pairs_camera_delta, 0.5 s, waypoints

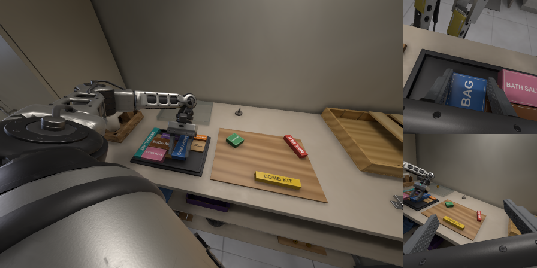R 376 168 32, -19 -63 75, 88 -45 -15, 110. L -90 76 536, -16 99 -3, -98 -15 15, 57. Base. Head 42 44. Camera 473, 0 -72 -69

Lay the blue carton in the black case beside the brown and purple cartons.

L: position x=+0 y=+5 z=+5 rotation rx=+0.1 ry=+0.3 rz=-0.4 grip=-2 | base forward=+0 left=+0 turn_left=+0.0 | head pan=-0.1 tilt=+0.0
